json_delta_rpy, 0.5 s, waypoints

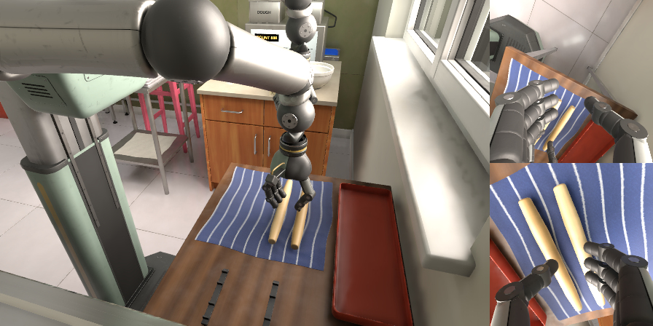R 512 43 61, 0 0 -100, -97 23 0, 34, tips 0 -27 145, 23 25 147, 0 25 147, -23 25 147. L 468 288 181, 0 0 -100, 89 47 0, 34, tips 0 27 145, 23 -25 147, 0 -25 147, -23 -25 147. Base. Camera 609 -531 557, -28 78 -55, 94 33 -2

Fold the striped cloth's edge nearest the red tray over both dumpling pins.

{"right": {"position": {"x": 53.6, "y": -55.9, "z": 0.0}, "rotation": {"roll": -0.1, "pitch": 0.1, "yaw": -40.0}, "thumb": {"thumb_x": 0.0, "thumb_y": 0.0, "thumb_z": 0.3}, "index": {"index_x": 0.0, "index_y": -0.3, "index_z": -0.1}, "middle": {"middle_x": 0.0, "middle_y": -0.2, "middle_z": -0.1}, "ring": {"ring_x": 0.0, "ring_y": 0.1, "ring_z": -0.1}}, "left": {"position": {"x": 73.2, "y": -50.3, "z": -68.0}, "rotation": {"roll": -0.2, "pitch": -0.4, "yaw": 37.2}, "thumb": {"thumb_x": 0.0, "thumb_y": 0.7, "thumb_z": 0.3}, "index": {"index_x": 0.0, "index_y": -0.1, "index_z": -0.8}, "middle": {"middle_x": 0.0, "middle_y": -0.1, "middle_z": -0.8}, "ring": {"ring_x": 0.0, "ring_y": -0.1, "ring_z": -0.8}}}
